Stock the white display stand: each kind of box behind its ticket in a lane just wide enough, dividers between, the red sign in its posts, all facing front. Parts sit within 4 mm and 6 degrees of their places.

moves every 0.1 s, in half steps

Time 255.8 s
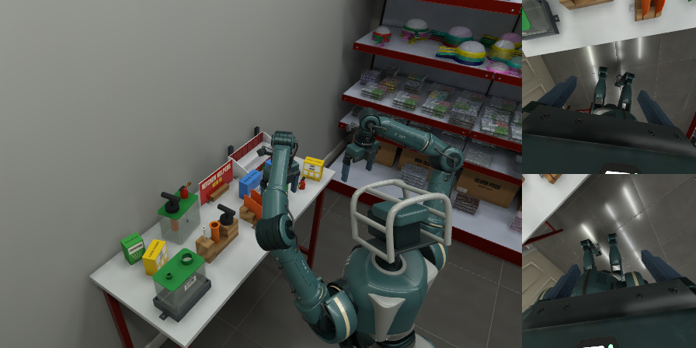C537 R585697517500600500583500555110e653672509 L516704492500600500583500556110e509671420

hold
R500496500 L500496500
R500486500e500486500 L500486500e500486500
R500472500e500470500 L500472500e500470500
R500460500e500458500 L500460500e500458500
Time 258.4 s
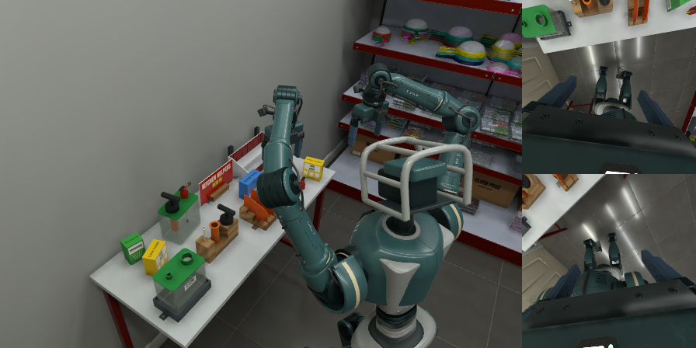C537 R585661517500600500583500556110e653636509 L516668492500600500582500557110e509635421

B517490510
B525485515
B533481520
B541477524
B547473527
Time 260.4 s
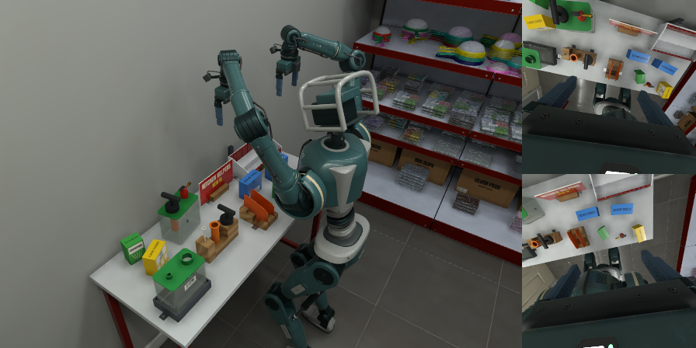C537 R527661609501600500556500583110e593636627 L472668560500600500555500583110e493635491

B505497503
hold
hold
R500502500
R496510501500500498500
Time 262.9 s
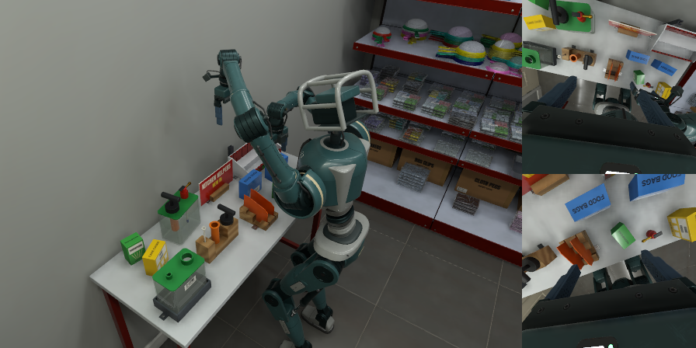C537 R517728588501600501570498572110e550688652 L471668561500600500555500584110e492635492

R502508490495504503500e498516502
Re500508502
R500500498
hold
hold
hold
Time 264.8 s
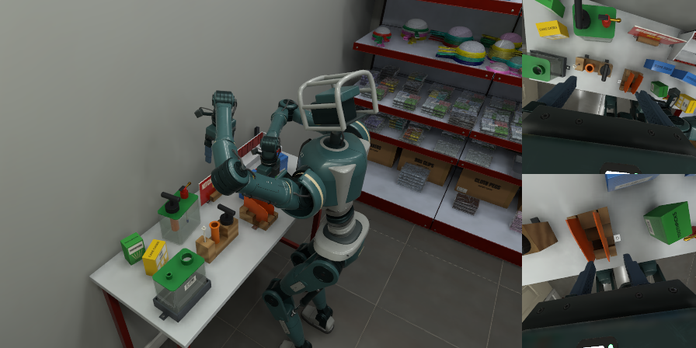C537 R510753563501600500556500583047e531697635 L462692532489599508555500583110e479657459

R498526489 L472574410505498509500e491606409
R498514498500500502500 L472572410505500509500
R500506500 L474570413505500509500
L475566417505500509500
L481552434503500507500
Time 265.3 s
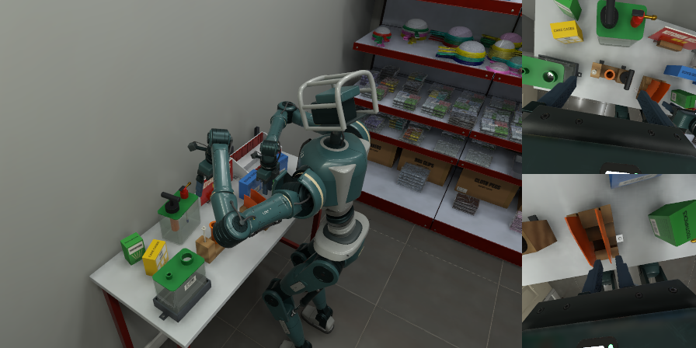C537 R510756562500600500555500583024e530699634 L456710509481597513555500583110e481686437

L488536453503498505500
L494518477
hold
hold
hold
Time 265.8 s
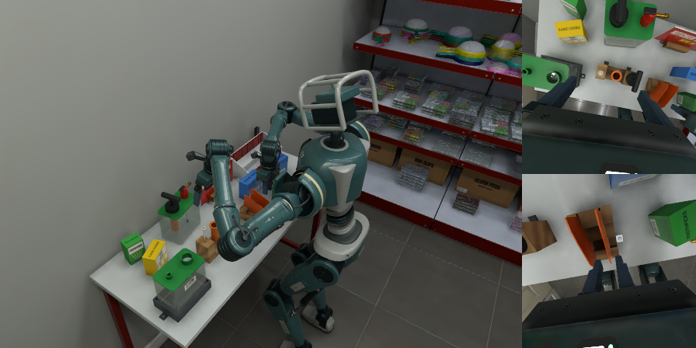C537 R510755562500600500555500583024e530699634 L455714505479597514555500584110e483696433

hold
R492528501
R485554504500502498500
R489566504
R493562503
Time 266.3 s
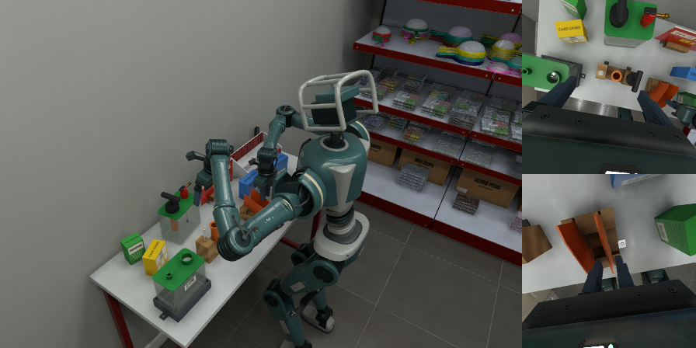C537 R508766563501600500556499583024e530704633 L455714505479597514555500584110e483696433

R498556502
R500546500
R500526500
R500510500
hold
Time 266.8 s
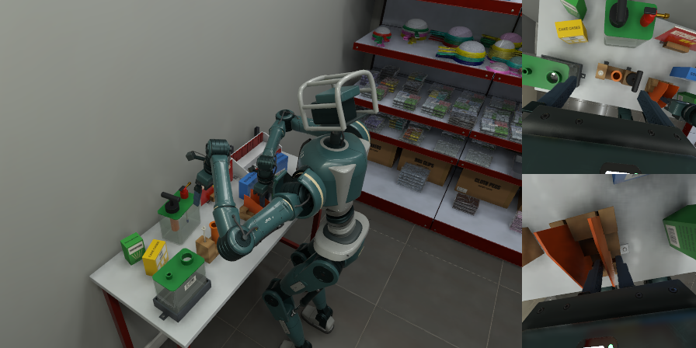C537 R507774563501600500556499583024e530709633 L455714505479597514555500584110e483695433

R500500500
R500498500500500500476
hold
R500500500
hold
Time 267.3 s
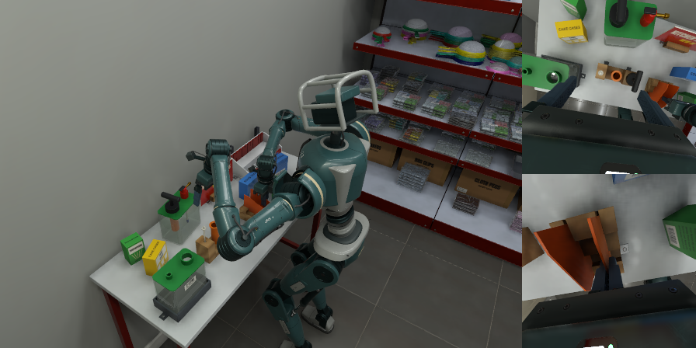C537 R507774563501600500556500583003e530709633 L455714505479597514555500584110e483695433

hold
hold
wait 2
R500474500
R500448500
R500432500
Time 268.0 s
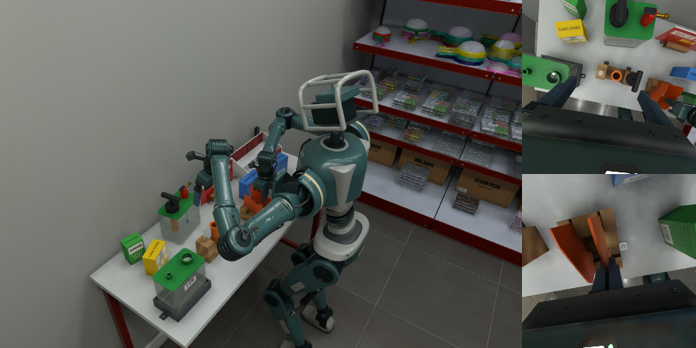C537 R507767563501600500556500583003e530706633 L455714505479597514555500584110e483696433

R502428502
R499418518
R495410542
R489422577
R484444609
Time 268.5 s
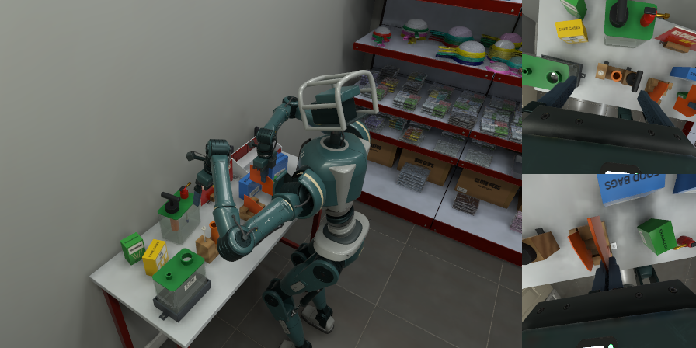C537 R506746574501600500556500583003e535695640 L455714505479597514555500584110e483696433

R483468629
R482484633502500502500
R482498635
R482502635
R482504635
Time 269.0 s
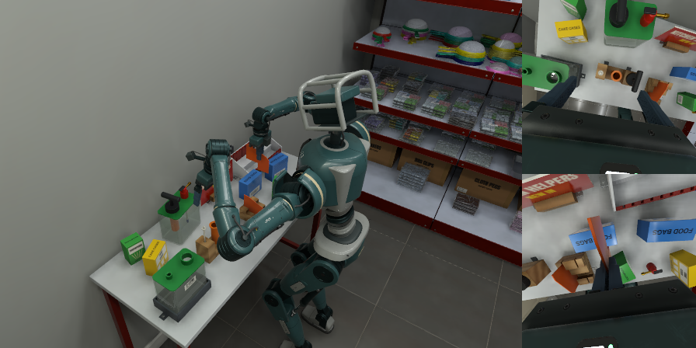C537 R501744609500600500556500583003e556696657 L455714505479597514555500584110e483696433

R482504635
R482508635
R482514631e542504517
R481526625
R483536613
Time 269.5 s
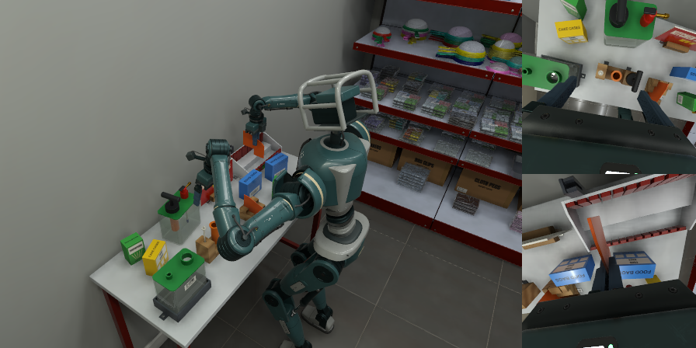C537 R497748643500600500556500583003e568699663 L455714505479597514555500584110e483695433

R489544577
R493542539502500502500
R496530512
R498516502
hold
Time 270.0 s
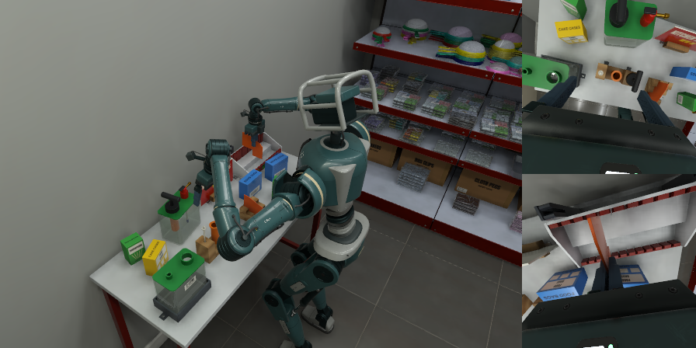C537 R496756651500600500556500583003e570703663 L455714505479597514555500584110e483695433

hold
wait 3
R500502500
R498506500498500498500
R496510499
R496512499
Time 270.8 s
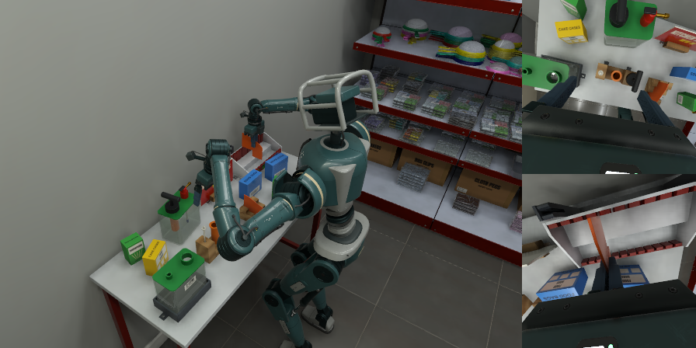C537 R495757651501600500556500583003e569703663 L455714505479597514555500584110e483695433

R498512500
R498512500
R498512500
R500512500
R502512500
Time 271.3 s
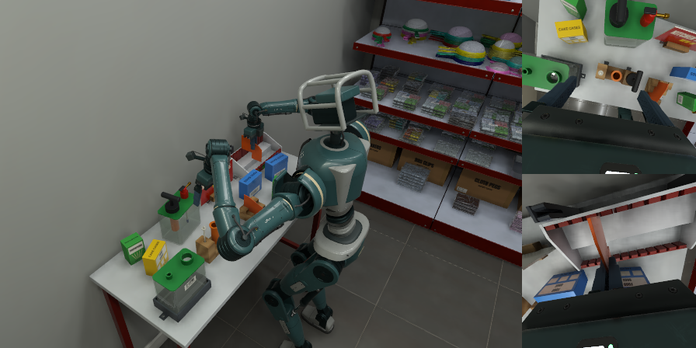C537 R495760651501600500556500583003e568704663 L455714505479597514555500584110e483695433

R500512500
R498510502
R495510503500500498500
R493510503
R495510503
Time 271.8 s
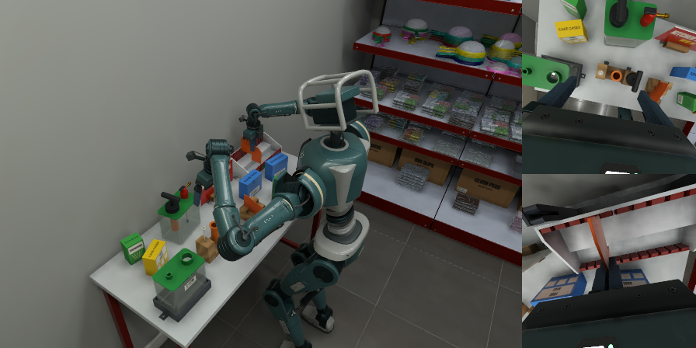C537 R494763651502600500556499583003e567706662 L455714505479597514555500584110e483695433

R498510502
R500510500
R500512500
R500512500
R500512500
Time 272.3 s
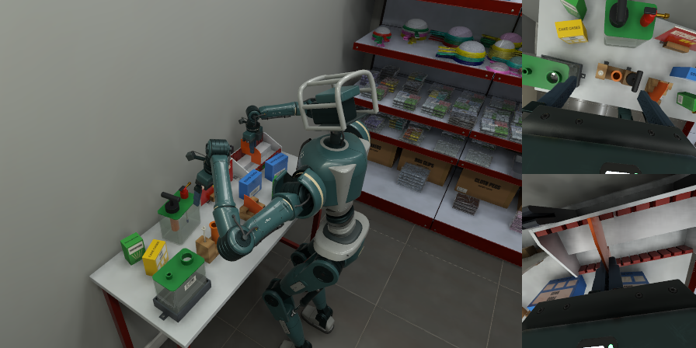C537 R494766652502600500556499583003e567707662 L455714505479597514555500584110e483695433

R500510500
R500512500
R500512500
R498512500
R498512500
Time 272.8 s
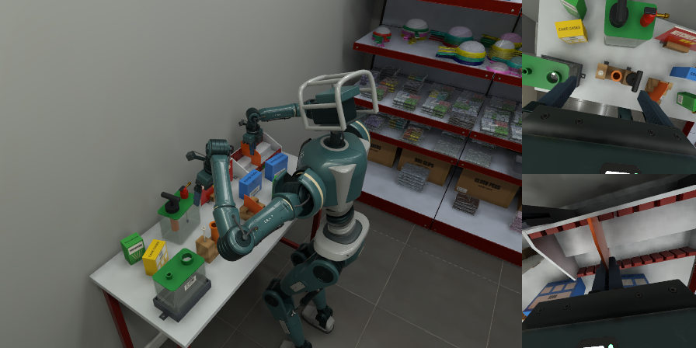C537 R494769652502600500556499583003e567708662 L455714505479597514555500584110e483695433

R500512500
R500512500
R500512500
R500512500
R500510500
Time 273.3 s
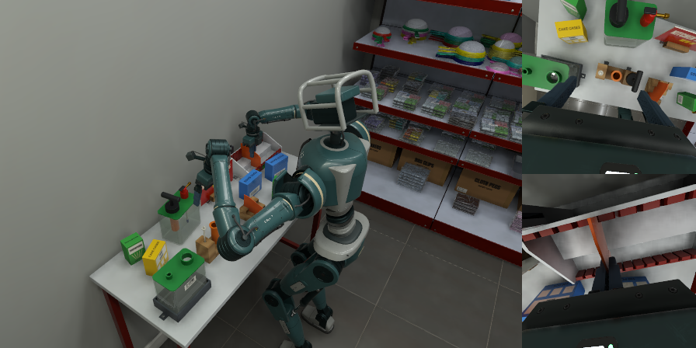C537 R494772652502600500556499583003e567710662 L455714505479597514555500584110e483695433

R500512500
R500510500
R500506500
R500502500
hold
hold
R500500500
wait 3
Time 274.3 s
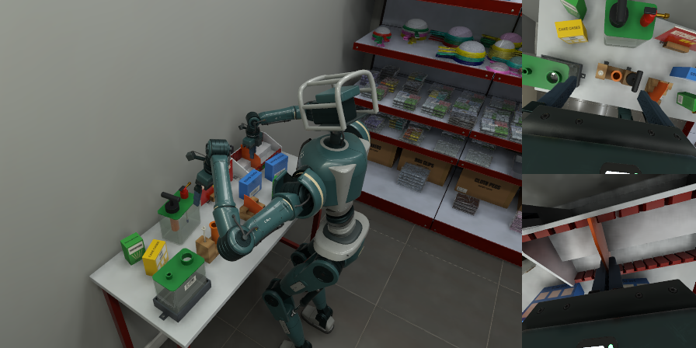C537 R494774652501600500556499583003e567710662 L455714505479597514555500584110e483695433

R500500500500500500513
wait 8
R500500498
hold
hold
hold
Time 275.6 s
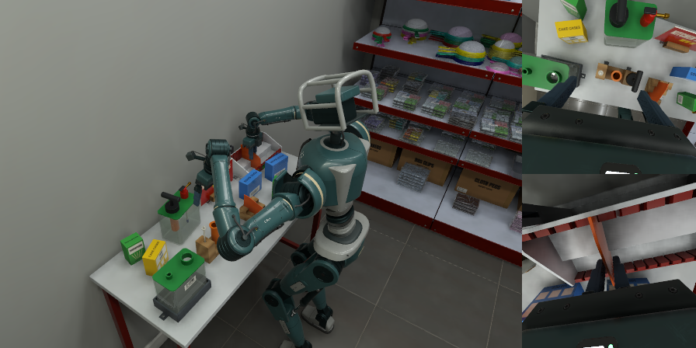C537 R494774651501600500556499583016e567710662 L455714505479597514555500584110e483695433

R500478502500500500508
R500454502
R500436502
R501432496
R501422480
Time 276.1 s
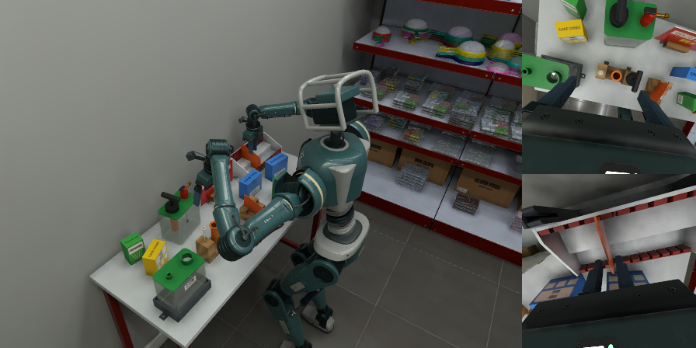C537 R494762652501600500556499583024e567706662 L455714505479597514555500584110e483695433

R503416458
R505428424
R508452394
R508478378
R509494374
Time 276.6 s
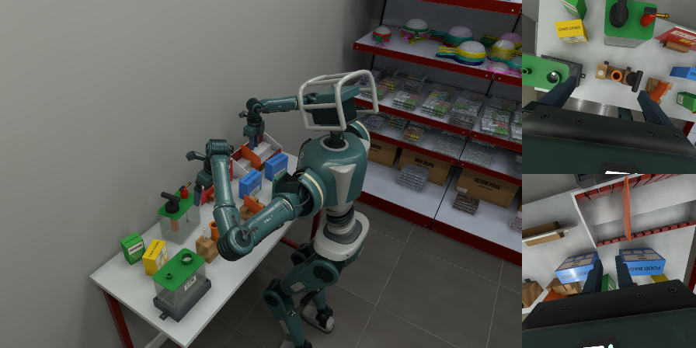C537 R495747630501600500556499583024e563700660 L455714505479597514555500584110e483695433

R509504374
R509510374e446496471
R509512374
R509512372
R509510372
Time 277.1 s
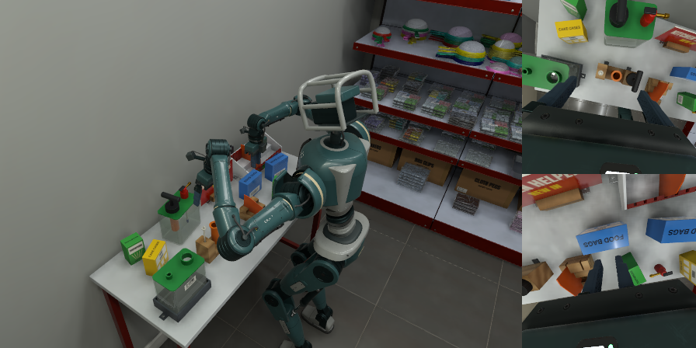C537 R497749597501600501556499583024e547699652 L455714505479597514555500584110e483695433

R509512374
R509512374
R509514376
R508516382
R508518394
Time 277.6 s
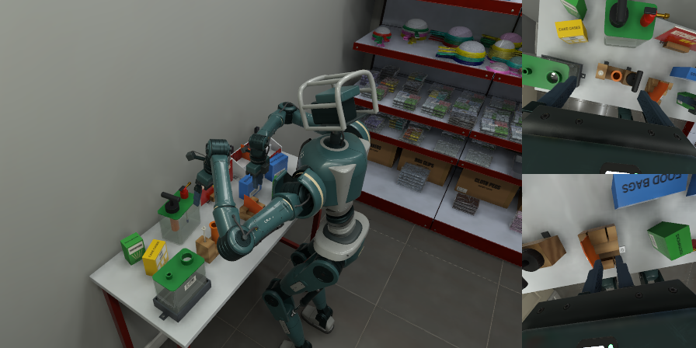C537 R500752567501600501556499583024e529700632 L455714505479597514555500584110e483695433

R505520422498500502500
R502518452
R501514480
R499510494
R500506500
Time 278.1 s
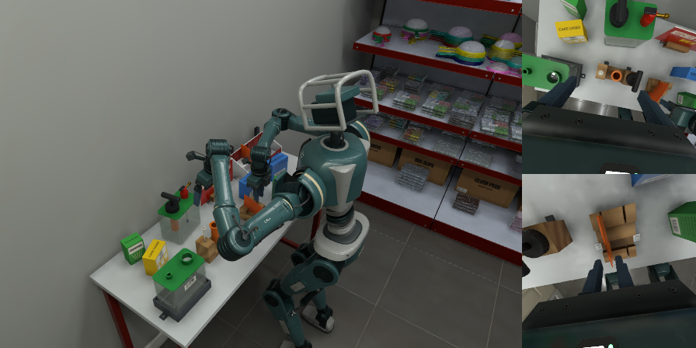C537 R500757552500600500556500583024e524702623 L455714505479597514555500584110e483695433

hold
hold
hold
R500526500502500500500
R500552500
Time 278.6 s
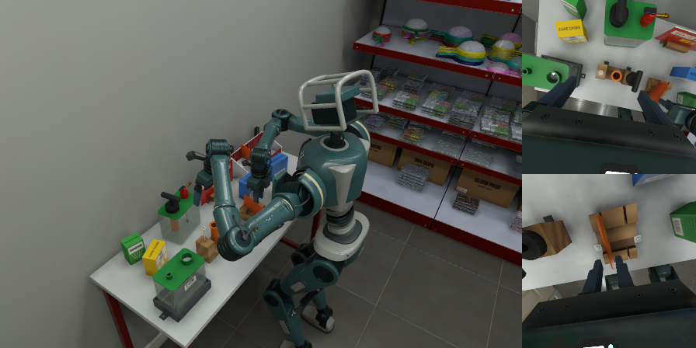C537 R501761552500600500556499583024e524703623 L455714505479597514555500584110e483695433

R500562500
R500556500
R500550500
R500542500
R498524500
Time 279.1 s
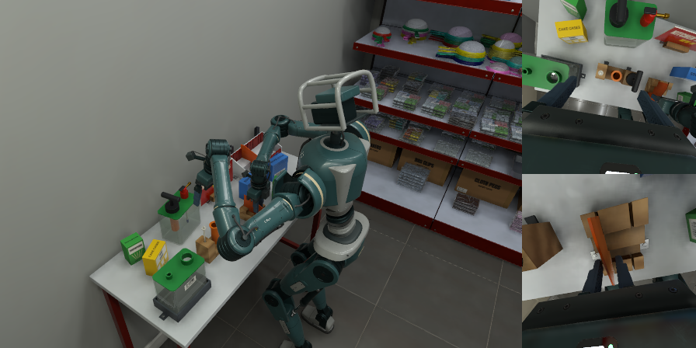C537 R501774553500600501556499583024e524710623 L455714505479597514555500584110e483695433

R498508500
hold
hold
R500500500500500500476
hold
hold
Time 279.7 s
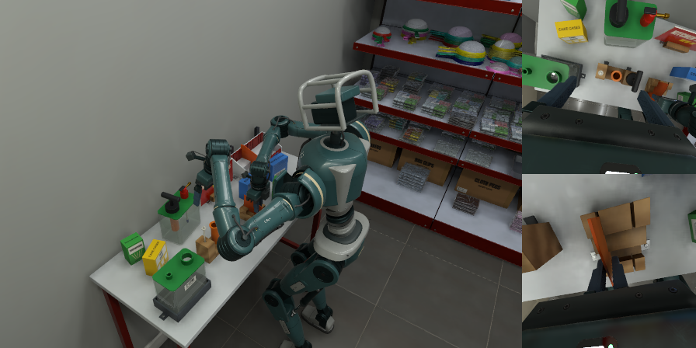C537 R500774552500600501556499583012e524711623 L455714505479597514555500584110e483695433

hold
hold
hold
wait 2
R502474500
R502448500
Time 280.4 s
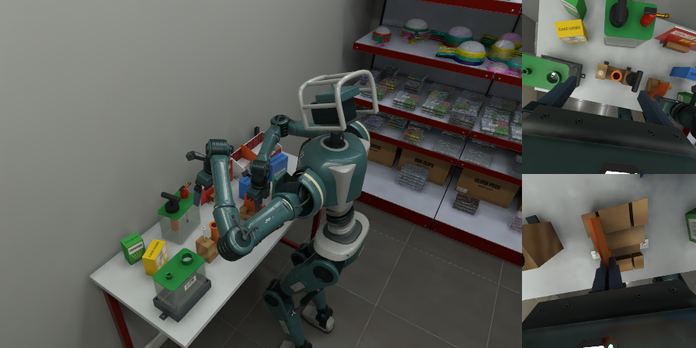C537 R500771552500600500556500583003e524710623 L455714505479597514555500584110e483695433

R500432500
R499428504
R503416519
R507408542
R511418577
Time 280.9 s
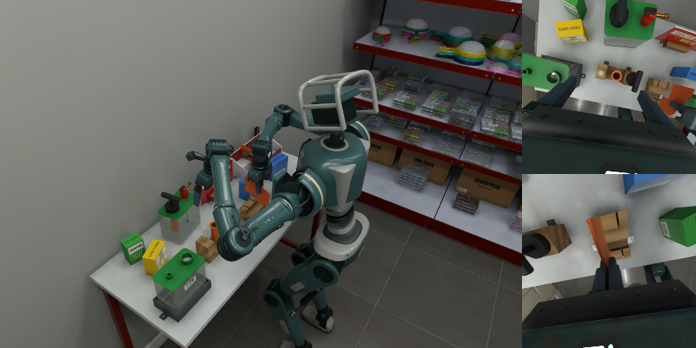C537 R501749558500600500556500583003e526699627 L455714505479597514555500584110e483695433

R515436606
R518458625
R518474633
R520486635
R520492635
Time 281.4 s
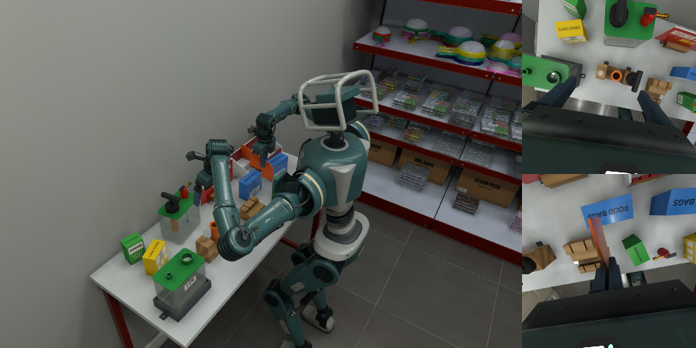C537 R506741592500600500556500583003e546696650 L455714505479597514555500584110e483696433

R520494637
R518494637
R518494635
R518494635e594502534
R516496636e583500524
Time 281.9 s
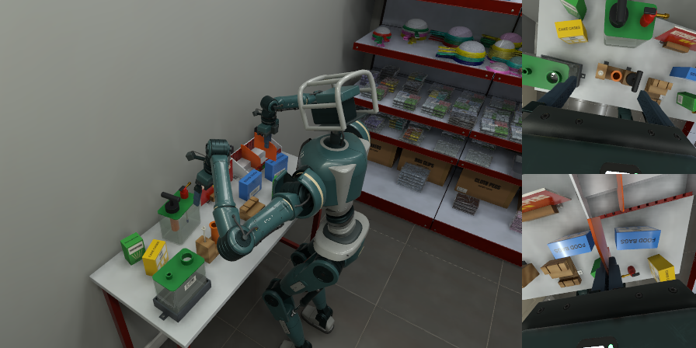C537 R511739627500600500556500583003e572698664 L455714505479597514555500584110e483695433

R514502636502500500500e570500516
R506516633
R495528629
R479550614
R468564596
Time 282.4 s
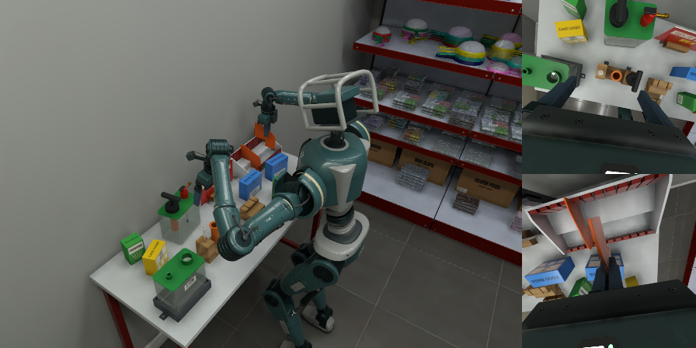C537 R510747660501600500556500583003e584701666 L455714505479597514555500584110e483695433

R467562563
R472548534
R482530511502500502500
R492514501
R496506497
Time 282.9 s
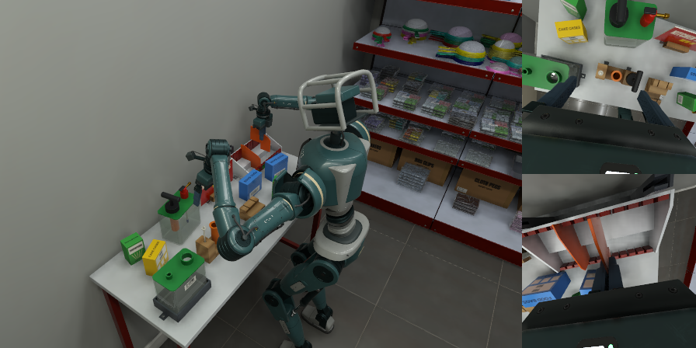C537 R506756667500600501556500583003e580705666 L455714505479597514555500584110e483695433

hold
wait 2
R500502500
R500506500
R498510500498500498500
R498512500
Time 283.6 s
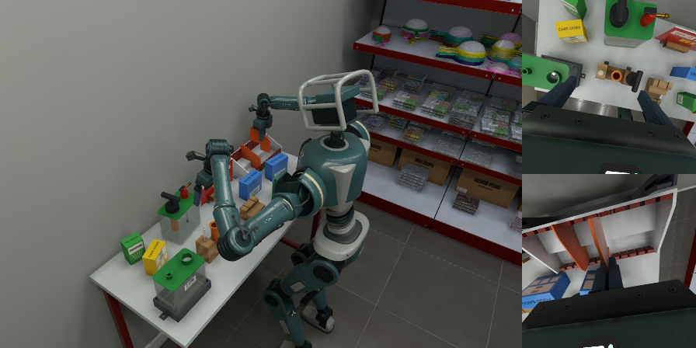C537 R505757667501600500556500583003e580706666 L455714505479597514555500584110e483695433

R498512500
R498512500
R498510500
R500510500
R500512500
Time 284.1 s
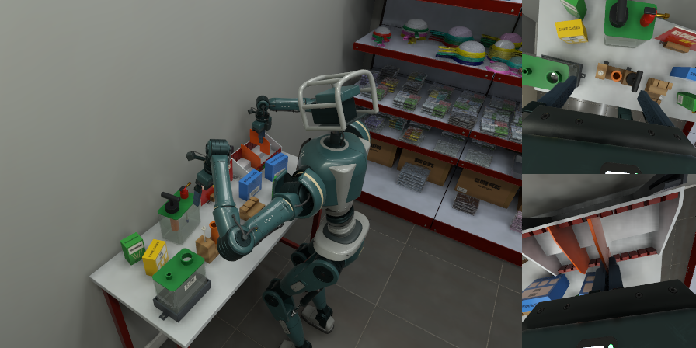C537 R505760667501600500556499583003e579707665 L455714505479597514555500584110e483695433

R500512500
R498512502
R496510501
R495510503
R495510503
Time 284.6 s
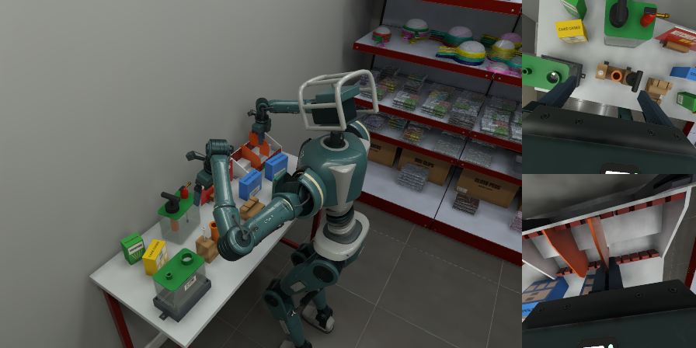C537 R504763667501600500556500583003e579708665 L455714505479597514555500584110e483695433

R496510501
R498510500
R500512500
R500512502
R500512502
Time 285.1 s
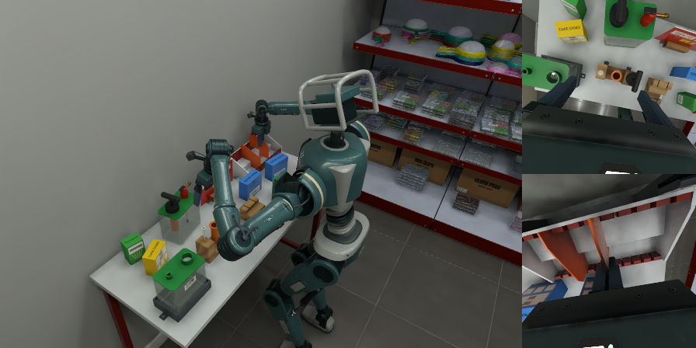C537 R504766667501600500556500583003e578709665 L455714505479597514555500584110e483695433

R498512500
R498512500
R498512500
R498512502
R498512502
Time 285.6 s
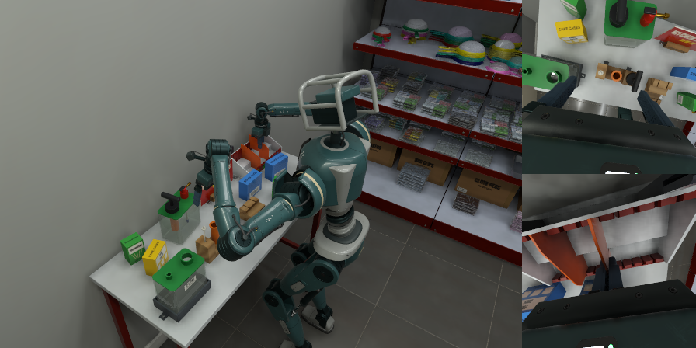C537 R504769667501600500556499583003e578710665 L455714505479597514555500584110e483695433

R498512502
R498514502
R498514502
R498512502
R498512502
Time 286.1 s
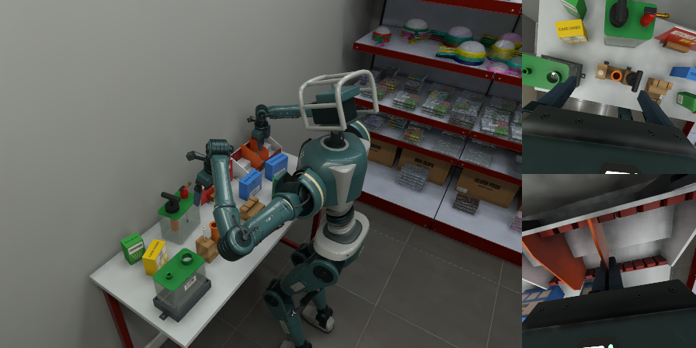C537 R504772667501600500556499583003e578712665 L455714505479597514555500584110e483695433

R498512502
R498512502
R498508502
hold
hold
R500500500
